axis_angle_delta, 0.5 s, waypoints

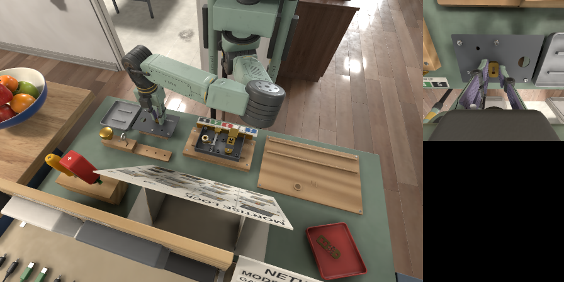R 491 -242 51, 0 0 -100, 0 -100 0, 20. Base. Camera 931 109 687, -51 -17 -84, -28 96 -2

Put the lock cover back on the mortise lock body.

position: 0.7 6.3 4.0; rotation: 0.95 -0.29 -0.08 0.3; gripper: 0.9
base: 0.0 0.0 0.0
